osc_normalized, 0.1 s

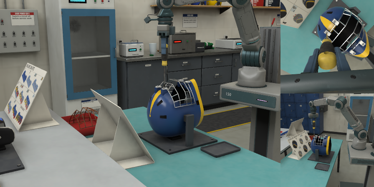R 596 -135 1199, 0 0 -100, -85 -53 0, 31. Base. Camera 1641 933 1331, -63 -75 -22, -77 64 -1

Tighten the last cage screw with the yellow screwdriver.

[0.003, 0.000, 0.002, -0.004, 0.001, 0.341, 0.61, 0.000, 0.000, 0.000]
